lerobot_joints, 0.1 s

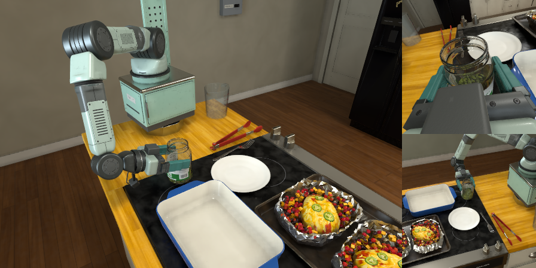R joints 53 72 13 89 40 80 -157, 387 -165 107, 10 96 -26, 99 -11 0, 84. Camera 990 -536 611, -68 52 -52, 62 78 -2
{"j1.pos": 53.1, "j2.pos": 72.0, "j3.pos": 13.1, "j4.pos": 88.9, "j5.pos": 39.9, "j6.pos": 80.5, "j7.pos": -157.1, "grip.pos": 89}

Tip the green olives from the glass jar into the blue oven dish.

{"j1.pos": 53.2, "j2.pos": 67.7, "j3.pos": 13.2, "j4.pos": 91.7, "j5.pos": 40.7, "j6.pos": 81.8, "j7.pos": -156.1, "grip.pos": 78}
